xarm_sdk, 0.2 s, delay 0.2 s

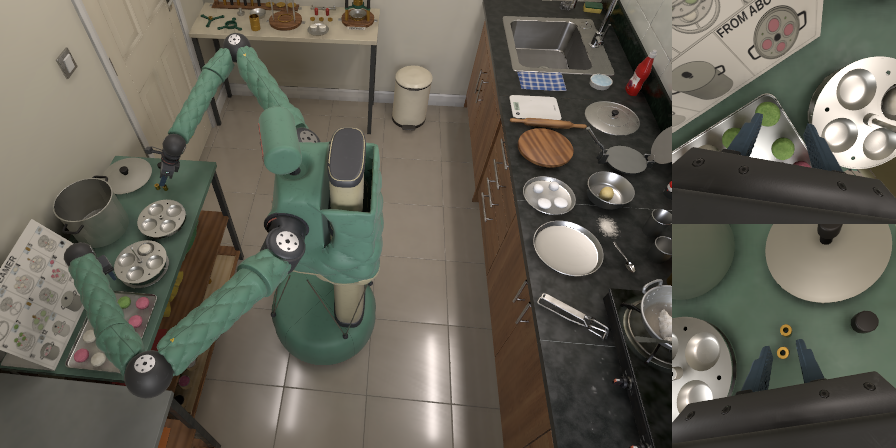R 679 -187 836, 48 13 -87, 26 -97 0, 34. L 717 331 866, 11 -11 -99, -71 -70 0, 58. Base. Camera -199 1069 2274, 7 -60 -80, -100 -9 -2
right.set_servo_cartesian([679.1, -187.1, 836.0, 179.9, -29.9, 14.9])
right.set_gripper_position(261)
left.set_servo_cartesian([717.0, 330.7, 865.7, 180.0, -8.9, -45.6])
left.set_gripper_position(451)
base.move(0.0, 0.0, 0.0)

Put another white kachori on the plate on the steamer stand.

right.set_servo_cartesian([679.2, -186.8, 836.1, 179.8, -29.9, 14.9])
left.set_servo_cartesian([724.5, 426.7, 866.1, 180.3, -12.9, -45.3])
base.move(-0.1, 0.0, 0.0)
